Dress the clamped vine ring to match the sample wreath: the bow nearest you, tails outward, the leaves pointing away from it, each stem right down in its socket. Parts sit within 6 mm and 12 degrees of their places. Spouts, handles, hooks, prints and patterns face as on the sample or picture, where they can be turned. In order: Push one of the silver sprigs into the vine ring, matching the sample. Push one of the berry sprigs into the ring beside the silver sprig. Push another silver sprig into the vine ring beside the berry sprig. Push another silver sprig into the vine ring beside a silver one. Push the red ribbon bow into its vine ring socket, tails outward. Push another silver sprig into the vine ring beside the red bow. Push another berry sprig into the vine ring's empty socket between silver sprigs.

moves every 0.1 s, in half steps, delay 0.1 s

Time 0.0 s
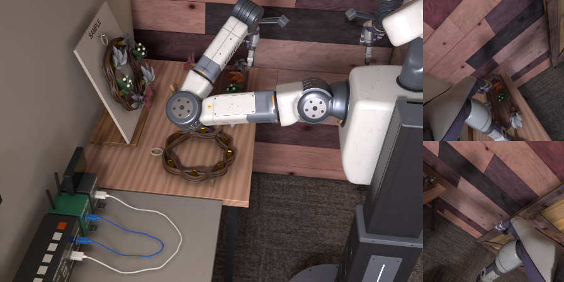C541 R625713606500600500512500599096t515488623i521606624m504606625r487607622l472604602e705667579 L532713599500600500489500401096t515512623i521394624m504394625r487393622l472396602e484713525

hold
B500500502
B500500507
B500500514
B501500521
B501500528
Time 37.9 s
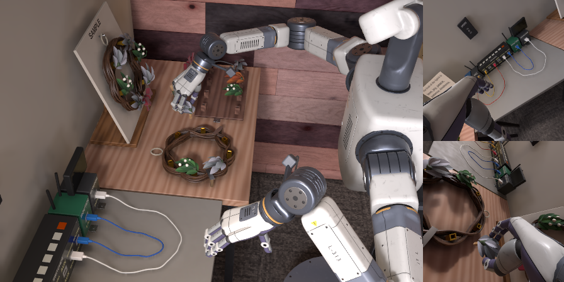C541 R479759589485597516431501428044t515517624i524576625m506575625r490542556l478542551e575715635 L516713414500600500599500488096t515512623i521394624m504394625r487393622l472396602e590713366

R460496354503550502500
R462500361503548502500
R467506374505542504500t500511499r500501500
R473512399503534502500
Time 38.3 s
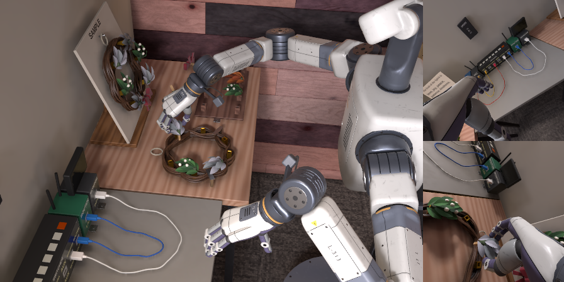C541 R472758561490597522412501452043t515517624i524576625m506575625r490542556l478542551e556718621 L516713414500600500599500488096t515512623i521394624m504394625r487393622l472396602e590713366

R481520427503520502500
R488518457502510501500
hold
hold
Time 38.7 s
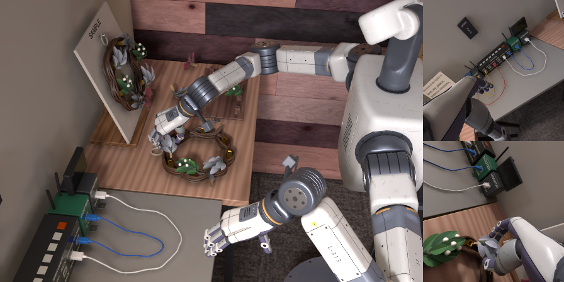C541 R468761546492596525406501466043t515517624i524576625m506575625r490543556l478542551e546722608 L516713413500600500599500488096t515512623i521394624m504394625r487393622l472396602e590713366

hold
hold
R500502500t500515497i499492499m500494499
R500506500t501526493i499487498m500488497r500500501
R501510498503500500500t503536489i498482496m500483495
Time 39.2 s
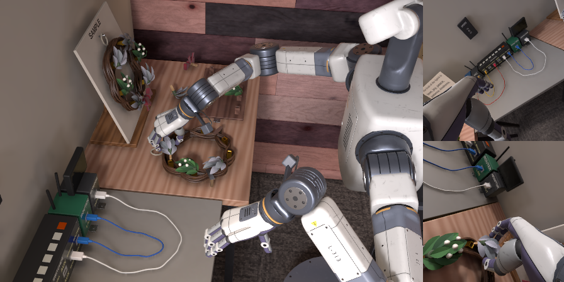C541 R468761546492596525406501467043t515517624i524575625m506575625r490543556l478542551e545722607 L516713414500600500599500488096t515512623i521394624m504394625r487393622l472396602e590713366

R501512498i498481496r499500500
R500512497504502501500t503536488i498479495m499481494
R498512499503502500500e497496498
R501512498i498481495
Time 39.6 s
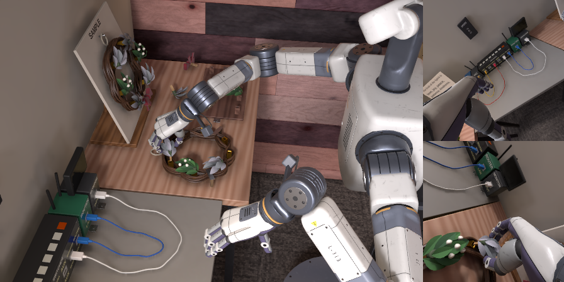C541 R468763546492596527406502467038t514521624i523573625m506573625r490543557l478542551e545723607 L516713414500600500599500488096t515512623i521394624m504394625r487393622l472396602e590713366

R501512498
R504512498500502500500
R502512497
R504516495500504500500
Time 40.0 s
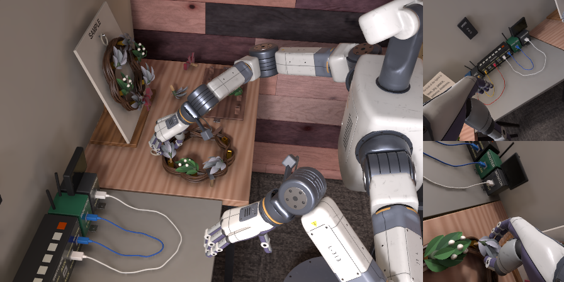C541 R468765545492596528405502468037t513521624i523573625m506573625r489543557l478542551e545723606 L516713414500600500599500488096t515512623i521394624m504394625r487393622l472396602e590713366

R505520494
R505522494t507534488r500501499
R508526493500502497500
R508528493
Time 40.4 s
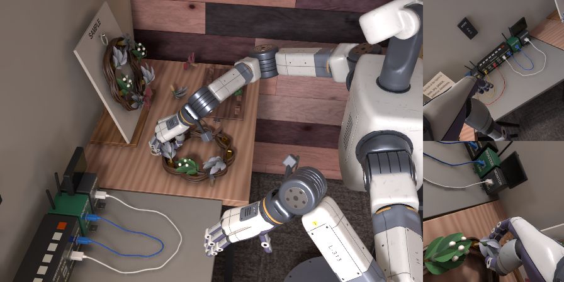C541 R468766545492596528405501470036t510522623i523572625m505573625r489543556l478542551e545724606 L516713414500600500599500488096t515512623i521394624m504394625r487393622l472396602e590713366

R509532492500502497500
R509532489
R509534489
R510536490499500494500
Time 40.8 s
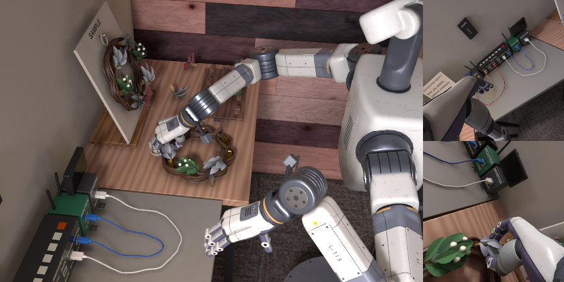C541 R468767545491596528404500472036t509522623i522572625m505574625r490543556l478542551e545725605 L516713414500600500599500488096t515512623i521394624m504394625r487393622l472396602e590713366

R509540492
R509540492
R510540490
R510538490
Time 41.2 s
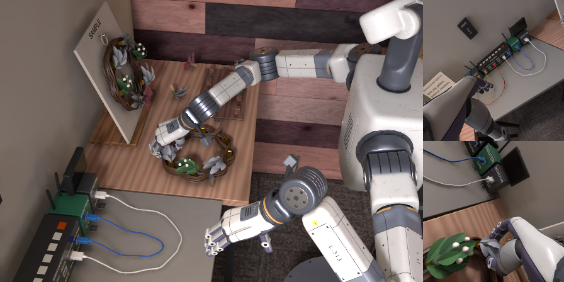C541 R468769545492596528404500473036t509523623i522572625m505574625r490543556l478542551e545726605 L516713414500600500599500488096t515512623i521394624m504394625r487393622l472396602e590713366

R510538490
R511538489499500494500
hold
R511534489
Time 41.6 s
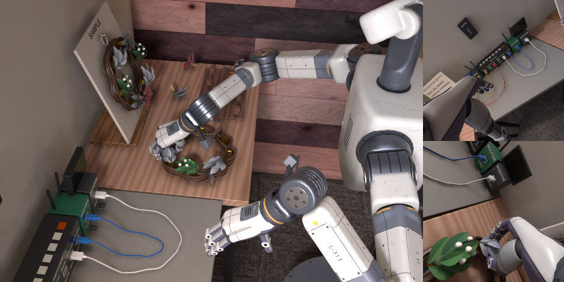C541 R468771545492596528404500473036t508523623i522572625m505574625r490543556l478542551e545727605 L516713414500600500599500488096t515512623i521394624m504394625r487393622l472396602e590713366

R510534490
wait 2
R507514495t506519496i500490498m500490497
R501498498t501502500i500499500m500499500
R500494500t500498500i500502500m500501500
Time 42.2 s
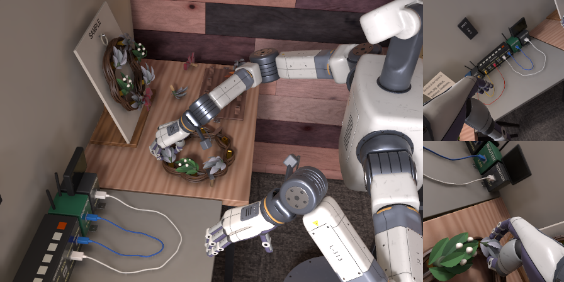C541 R468771545492596528404500474036t508523623i522573625m505574625r490543556l478542551e545727604 L516713414500600500599500488096t515512623i521394624m504394625r487393622l472396602e590713366

Rt499496500i500503500m500503500
Rt501491500i500509500m500508500r500499502l500500501
Rt505478500i500522500m501522500r500498503l501498503
Rt506481501i501520500r500498507l501497504
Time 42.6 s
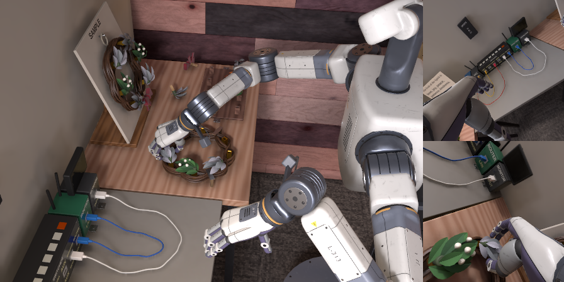C541 R468770545494596528404502473047t508517623i522578625m505579625r490543556l478542551e545726605 L516713413500600500599500488096t515512623i521394624m504394625r487393622l472396602e590713366

Rt505489501i501510500m501509500r500499504l500499504
R498500499i501500500l500500503
Rt502501500r500500502l501500502
Rm500498500l501500502
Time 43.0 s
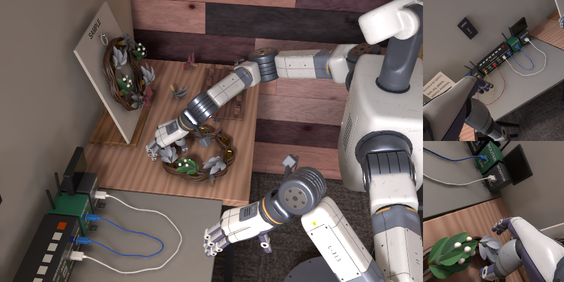C541 R468770545494596528404502473081t514499624i523595625m506595625r490541562l478540556e545726605 L516713414500600500599500488096t515512623i521394624m504394625r487393622l472396602e590713366

Rt501499500i499501500m500493499
Rt500495500i496505500m499474491r500499501l500500502
Rt500491499i493509499m499459474r500499501
Rt500490499i493509499m500460460r500500502
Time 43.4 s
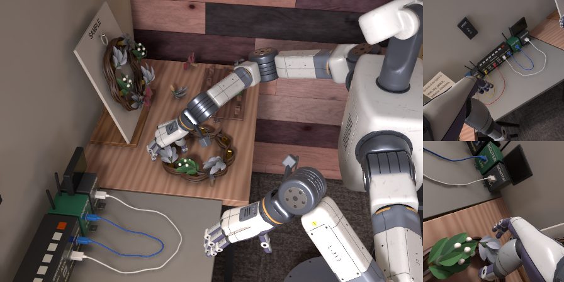C541 R468770545494596528404502473076t515497624i521598625m505577620r490541564l478539559e545726605 L516713414500600500599500488096t515512623i521394624m504394625r487393622l472396602e590713366

Rm501470458r500500502
Ri498502499
hold
Rm500499496
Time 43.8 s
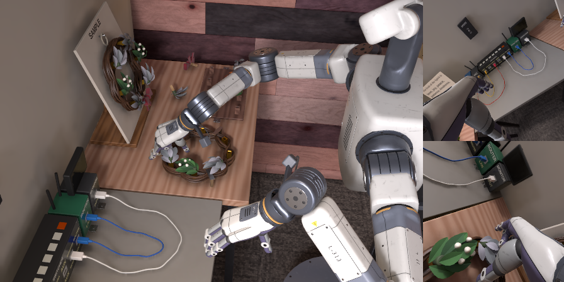C541 R469770545494596528404502473071t515488623i515603625m506544577r490540566l478539559e545726605 L516713414500600500599500488096t515512623i521394624m504394625r487393622l472396602e590713366

hold
hold
hold
hold
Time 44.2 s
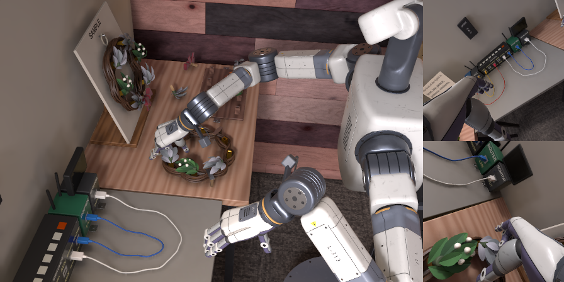C541 R468770545494596528404502473070t515488623i515602625m506544575r490540566l478539559e545726605 L516713414500600500599500488096t515512623i521394624m504394625r487393622l472396602e590713366

hold
hold
hold
R500476503t500504501i500498500
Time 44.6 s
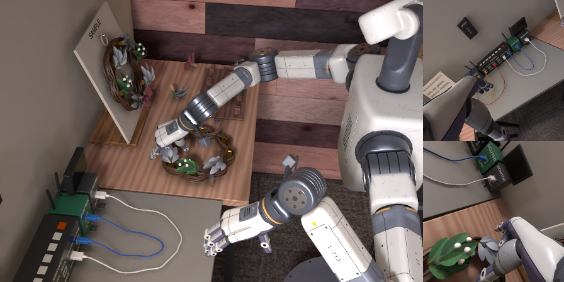C541 R468770545494596528404502473070t515488623i515602625m506544575r490540566l478539559e545726605 L516713414500600500599500488096t515512623i521394624m504394625r487393622l472396602e590713366

R500454510500498500500t500509501i500495500
R500438546502492501500i500496500e513460541
R501444585502484501500t500506500i500500499
R499458624503478502500i500503498
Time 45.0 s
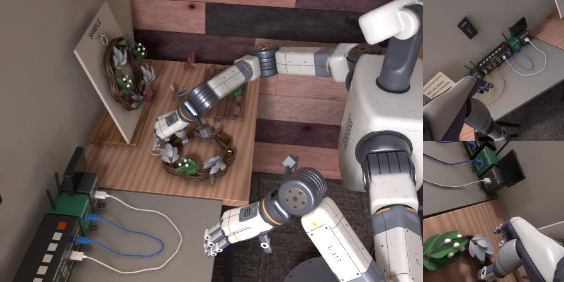C541 R468762549493596529405502470057t515497624i515594627m506544575r490540566l478539559e545723607 L516713413500600500599500488096t515512623i521394624m504394625r487393622l472396602e590713366

R500476638503476502500
R500490645504476501500t500504501i500506499
R500498645504476501500t500516501i500493501m500500498r500500498l501500499
R500500645504476501500t500499500i500504498m501500500r501500500l501500500
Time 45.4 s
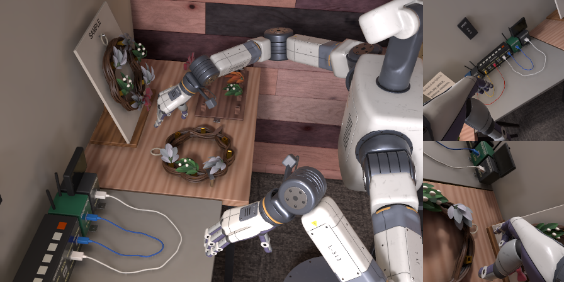C541 R468758574487595529410502456054t515500625i515594627m506544575r490540566l478539559e557717622 L516713414500600500599500488096t515512623i521394624m504394625r487393622l472396602e590713366

R500504645506476502500r500500501
R500504645506476502500t500491499i499509497m500500501r500500501e559480542
R499504647506476502500e548480533
R500504642506476502500
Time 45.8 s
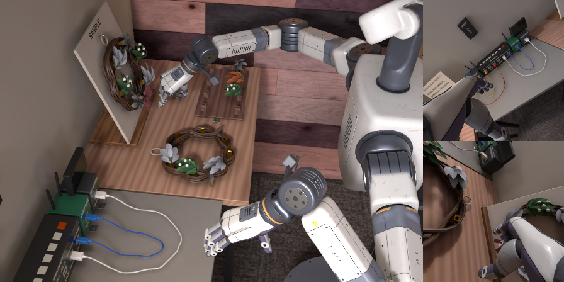C541 R468758602482594530418502442055t515499624i515593627m506543574r490540566l479539559e570714632 L516713414500600500599500488096t515512623i521394624m504394625r487393622l472396602e590713366

R499508640507476501500t500501500
R499512627507478501500t500516501i500493501m500500498r500500498l500500499
R498516608506482502500t501531499i501477501m500500497r500500497l500500497
R500520581504486501500t502538496i502467499m500500497r500500497
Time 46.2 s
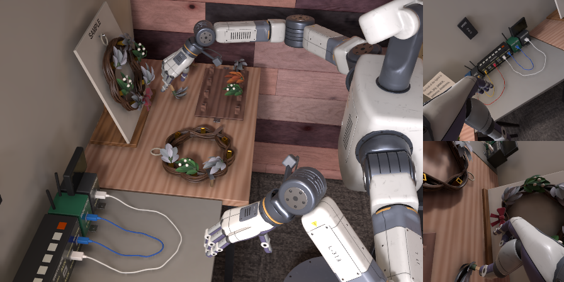C541 R467759627477592530427504432044t515506625i515588628m506544573r490540565l479539559e575712636 L516713414500600500599500488096t515512623i521394624m504394625r487393622l472396602e590713366

R498522554t500486499i500515496m500500502r500500501l500500502
R499518527t499493502i499508498l500500502
Rt499485501i499516498
Rt500488499i500510498r500500501l500500501
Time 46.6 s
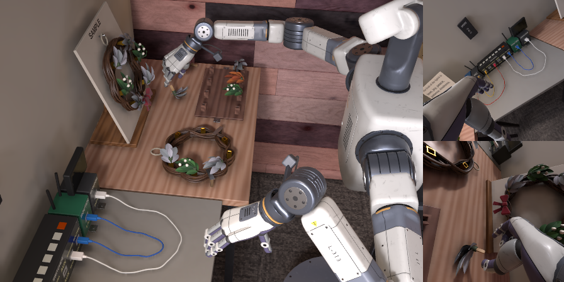C541 R467763636475592530431505428034t515514626i515581627m506543574r490540565l479539559e575714635 L516713414500600500599500488096t515512623i521394624m504394625r487393622l472396602e590713366

Rt500484499i500515499
Ri500512499
Ri500505499
R498506503502500501500t500510500i500491500
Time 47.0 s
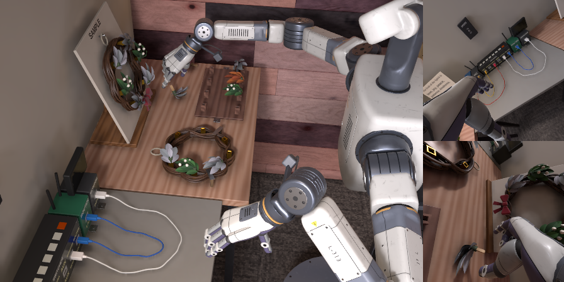C541 R467763636475592530430505428055t515500625i515595626m506544575r490540566l478539560e575714635 L516713414500600500599500488096t515512623i521394624m504394625r487393622l472396602e590713366

R497518508503500502500t500511500
R494532511t500510500i500489500
R491540511502500501500t500509499i500491499
R490538510502500501500t500509500i500490500
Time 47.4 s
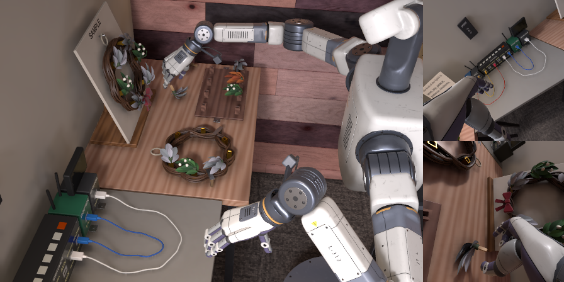C541 R466767638474591532430505428039t515510625i515583626m506544575r490540566l478539560e574715635 L516713414500600500599500488096t515512623i521394624m504394625r487393622l472396602e590713366

R491532511t500510500i500488500
R495522509t500509500i500488500
R496514505t500509500i500488500
Rt500510500i500494500
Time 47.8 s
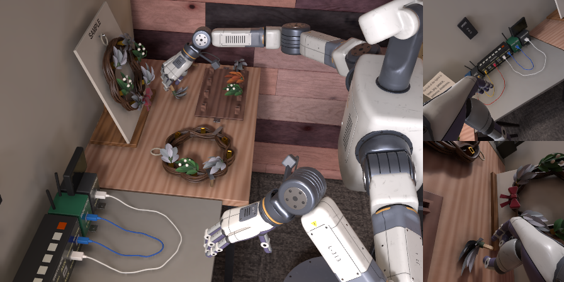C541 R465772639474591532430505428020t515521625i515569626m506543575r490540566l478539560e572718633 L516713414500600500599500488096t515512623i521394624m504394625r487393622l472396602e590713366

Rt500503500i500498500
Rt501509498i502489497m500500499r500500499l501500499
Rt500505500i500494500m500500499r499500500l501500500
Rt500504500m500500499r500500501
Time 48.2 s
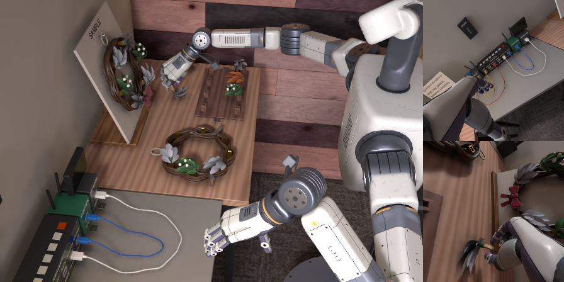C541 R465773639474591532430505428007t515530624i516560625m506544574r490540566l479539559e572718633 L516713414500600500599500488096t515512623i521394624m504394625r487393622l472396602e590713366

Rt499502501i499499501m500500501r500500501
Rt500504500i501495500m500500501
Rt500504500i501494500
Rt500505500i501495500
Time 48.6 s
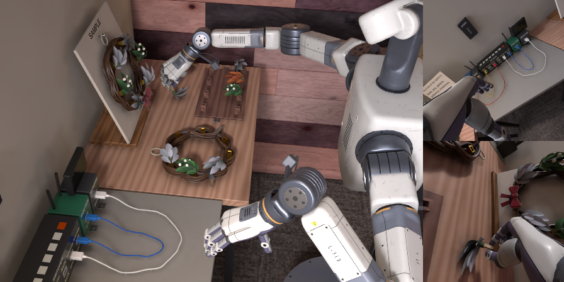C541 R465773640474591532430505428001t515534624i516556626m506543574r490540566l479539560e572718633 L516713414500600500599500488096t515512623i521394624m504394625r487393622l472396602e590713366

Rt500505500i500496500
Rt500504498i500495498m500500499r500500499l500500499
Rt500505498i501493497m500500497r500500497l500500497
hold
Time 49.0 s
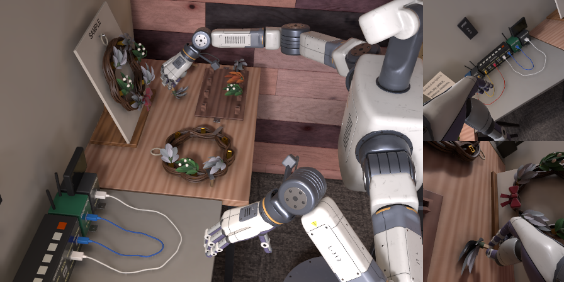C541 R465773640474591532430505428000t515536625i516554626m506544574r490540566l479539559e572718633 L516713414500600500599500488096t515512623i521394624m504394625r487393622l472396602e590713366

Rt501508498i501492498m500500497r500500497
Rm500500497r500500497l500500498
Rm500500497r500500497l500500498
hold
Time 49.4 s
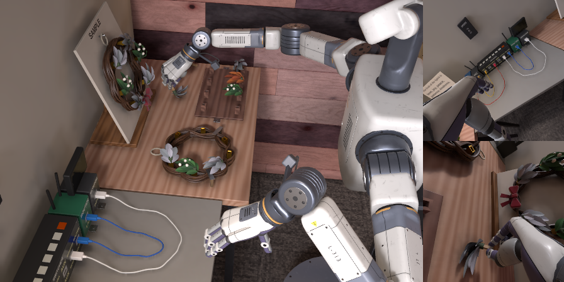C541 R465773640474591532430505429000t515536624i516554626m506544570r490540562l479539556e572718633 L516713414500600500599500488096t515512623i521394624m504394625r487393622l472396602e590713366

Rm500500497r500501498l500501498
hold
R501490493500494500500
R503474480497484498500
R505466458495470493500e487484497
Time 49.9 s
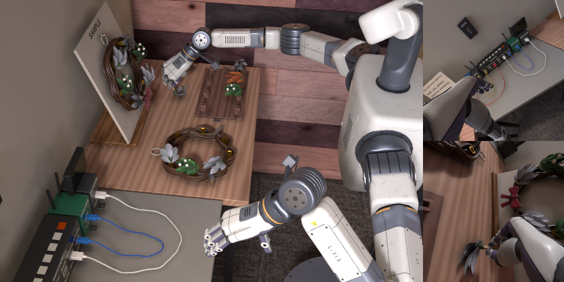C541 R465772639473591532432505427000t515536624i516553626m506544567r490541560l478540554e572718633 L516713414500600500599500488096t515512623i521394624m504394625r487393622l472396602e590713366

R507474437493454489500
R508486419493440489500
R508496412492436491500
R508500409492434494500
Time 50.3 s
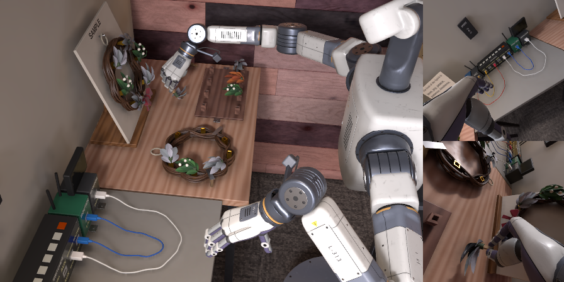C541 R466767627471594520457505410000t515536624i516553626m506544567r490541560l478540554e568716631 L516713414500600500599500488096t515512623i521394624m504394625r487393622l472396602e590713366

R509504408492434497500
R509506411493434499500
R510510413493436502500
R508518425495444503500
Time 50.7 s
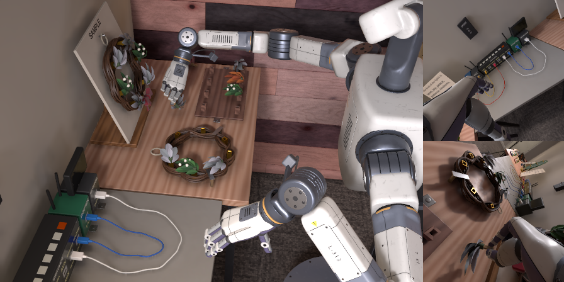C541 R468768609467595502498502400000t515536624i516553626m506544567r490541560l478540554e561719625 L516713414500600500599500488096t515512623i521394624m504394625r487393622l472396602e590713366

R506526441496458505500e471508475
R504526465499474502500
hold
hold
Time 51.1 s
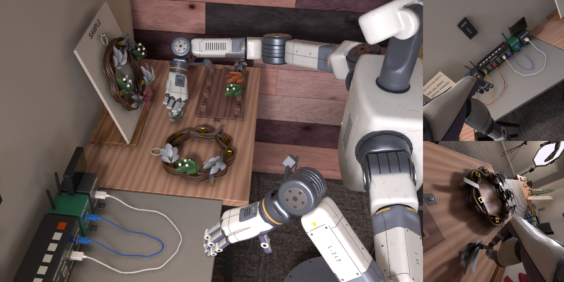C541 R469772599466594492523500403000t515536624i516553626m506544567r490541560l478540554e556720620 L516713414500600500599500488096t515512623i521394624m504394625r487393622l472396602e590713366

R500500500
hold
Rt501506499i501495499r500501499
Rt500502500i500498500r500501500
Rt500499500i500501500r500499500
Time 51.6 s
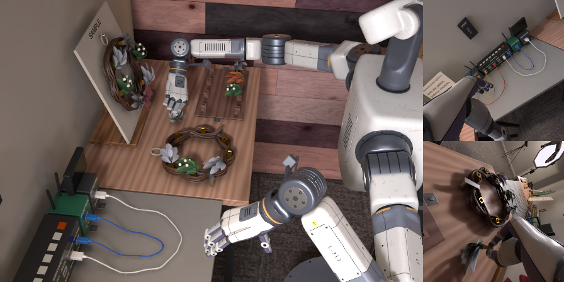C541 R469772599466594492524500403000t515536625i516553626m506544567r490541559l478540554e555720619 L516713414500600500599500488096t515512623i521394624m504394625r487393622l472396602e590713366

Rt500497500i499503500r500499500
Rt500495500i499505500
Rt501484499i499518498m500500502r500500502l500500502
Rt500488499i499516499m500501504r500500504
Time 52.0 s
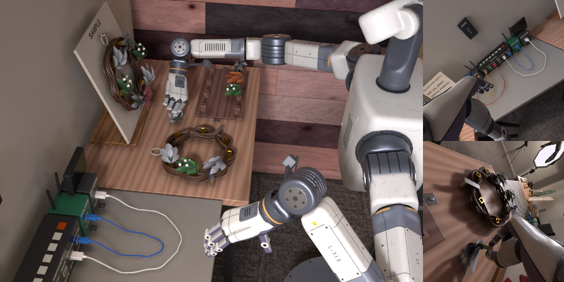C541 R469772599466594492523500403002t515533625i516556626m506544567r490540559l478540554e555720619 L516713414500600500599500488096t515512623i521394624m504394625r487393622l472396602e590713366

Rt500494499i499511499
Rm500501503r500500504l500500502
Rt500501500m500500502r500500502
Rm500500502r500500502l500500502
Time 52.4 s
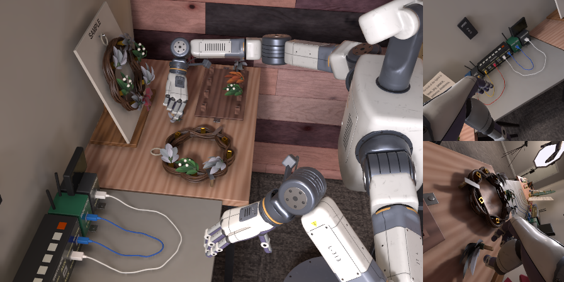C541 R469772599466594492523500403020t515523624i515571625m506544571r490540564l478540556e555720619 L516713414500600500599500488096t515512623i521394624m504394625r487393622l472396602e590713366

Rm500500502
R502496501m500500502r500500501l501499502
R506484502500502500500l501499502
R509472502503506500500
R508472496512522494500m500500501
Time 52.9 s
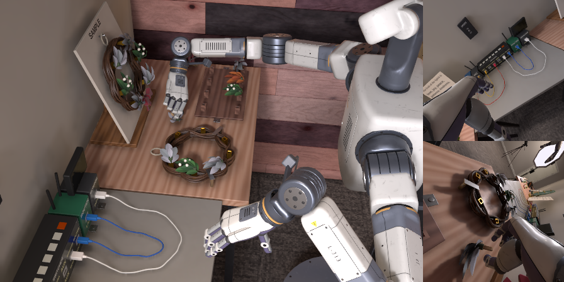C541 R469771599466594492523500403020t515523624i515571625m506544573r490540566l479539559e556720620 L516713414500600500599500488096t515512623i521394624m504394625r487393622l472396602e590713366

R503478490523538487500
R498486483530550485500
R495490481531554486500
R495496478533554490500
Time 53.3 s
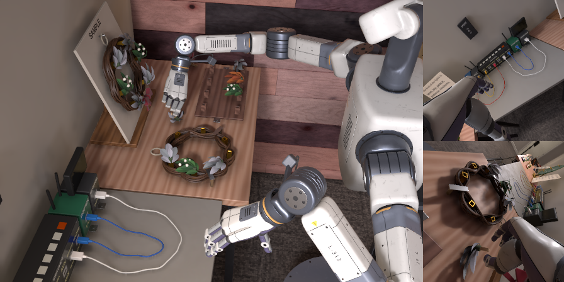C541 R470767598474596513500514401020t515523624i515571625m507544574r490540566l479539560e559717624 L516713414500600500599500488096t515512623i521394624m504394625r487393622l472396602e590713366

R495500478536554493500
R495502478538552497500
R492504478539552503500
R490504477541550507500e469478478
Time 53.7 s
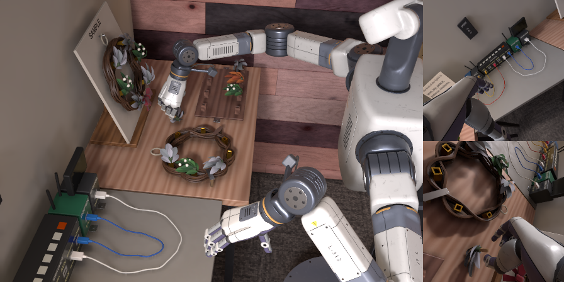C541 R470767595487590542468536412020t515523624i515571625m507544574r490540566l479539560e557714624 L516713414500600500599500488096t515512623i521394624m504394625r487393622l472396602e590713366

R492506478541548509500e464482471
R492506478543546511500
R492508481544544515500
R491508480546542519500
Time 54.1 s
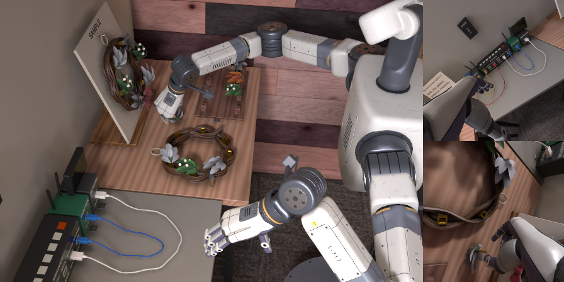C541 R468767592499575566442554438020t515523624i515571625m507544574r490540566l479539560e551711619 L516713414500600500599500488096t515512623i521394624m504394625r487393622l472396602e590713366

R492510481548540520500
R491510480547534522500
R492510481544528522500
R496508486529518515500
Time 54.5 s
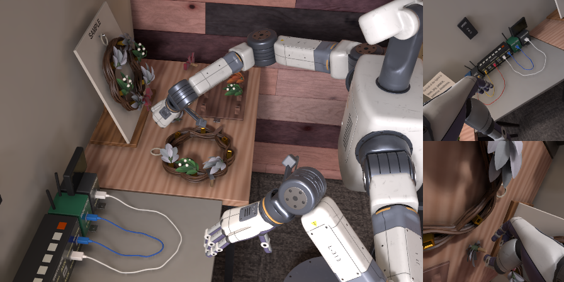C541 R467768589509553585424558472020t515523624i515571625m507544574r490540566l479539560e543712608 L516713414500600500599500488096t515512623i521394624m504394625r487393622l472396602e590713366

R499504494515508507500
hold
hold
hold
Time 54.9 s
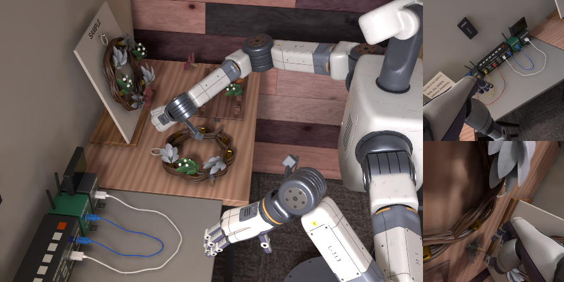C541 R467769588511544589420557482020t515523624i515571625m507544574r490540566l479539560e540714603 L516713414500600500599500488096t515512623i521394624m504394625r487393622l472396602e590713366

R499508512498500499500t500504500i500496500
R499514524498498496500
R501520537
R504518537498498496500t500503500i500496500
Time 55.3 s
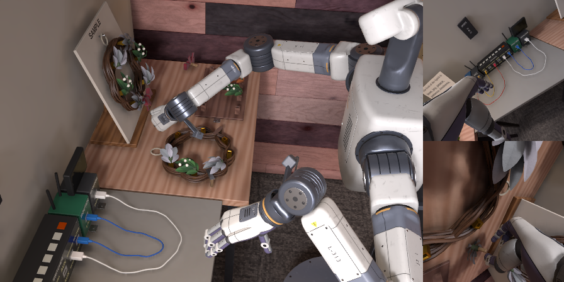C541 R467770591512545589421558481015t515526624i515568625m507544574r490540566l479539560e540714603 L516713413500600500599500488096t515512623i521394624m504394625r487393622l472396602e590713366

R506516535t500503500i500496500
R503514528t500503500
R502510517t500503500i500496500
Rt500503500i501496500
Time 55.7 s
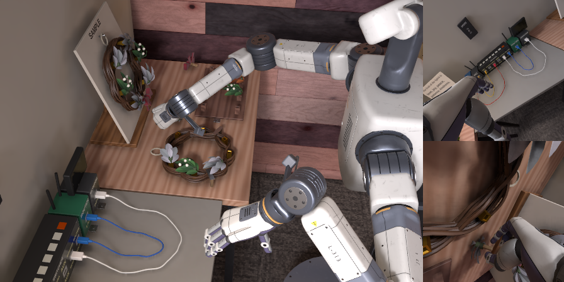C541 R467773597512545588421559480010t515529624i515564625m507544574r490540566l479539560e543715607 L516713414500600500599500488096t515512623i521394624m504394625r487393622l472396602e590713366

Rt500503500i501496500
Rt500503500i501496500
Rt500503500i500496500
Rt500503500i500496500
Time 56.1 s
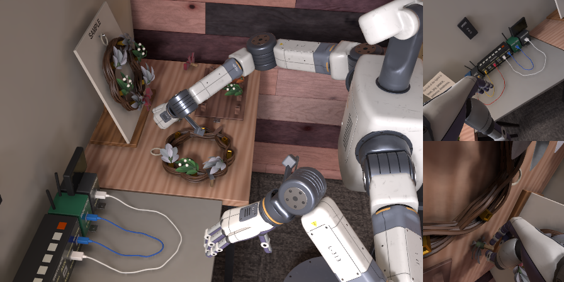C541 R467774597512545589421559480004t515533624i516559625m507544574r490540566l479539560e543715607 L516713414500600500599500488096t515512623i521394624m504394625r487393622l472396602e590713366

Rt500498500i500496500
Ri500496500
Ri501496500
Ri501496500
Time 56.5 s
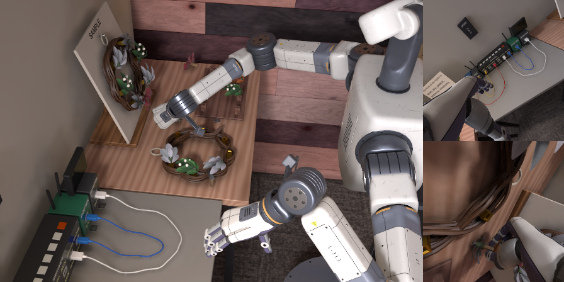C541 R468774597512545588421559480002t515532624i516555625m506544574r490540566l479539560e543715607 L516713414500600500599500488096t515512623i521394624m504394625r487393622l472396602e590713366

Rt500504499i500498499
Rt500507499i500495498m500500497r500500497l500500498
hold
Rm500500497l501500497
